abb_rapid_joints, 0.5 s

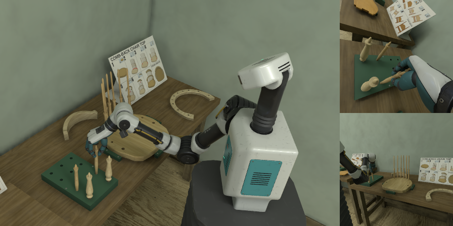R joints 22 16 101 28 -82 -13, 543 -278 157, 3 2 -100, 95 32 4, 5, tips 16 36 124, 23 56 125, 6 56 125, -10 40 63, -21 39 57. Torso joints 348. Base. Camera 348 838 1244, -6 -80 -60, -99 -1 12
MoveAbsJ [22.2,16.4,100.8,27.9,-82.4,-13.2], vmax, fine, tool0;
g_MoveTo 4.8;
Set_thumb [15.5,36.3,124.1];
Set_index [23.5,55.9,125.3];
Set_middle [5.8,56.2,125.3];
Set_ring [-10.0,40.0,63.5];
Set_little [-21.0,38.8,57.0];
Set_torso [347.8];
Set_base [0.0,0.0,0.0];

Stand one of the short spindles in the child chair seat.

MoveAbsJ [24.2,23.3,103.6,27.6,-87.1,-0.6], vmax, fine, tool0;
g_MoveTo 0.0;
Set_thumb [17.0,50.8,119.0];
Set_index [21.7,47.6,122.4];
Set_middle [5.5,48.4,122.0];
Set_ring [-9.9,40.4,58.6];
Set_little [-20.7,39.6,52.8];
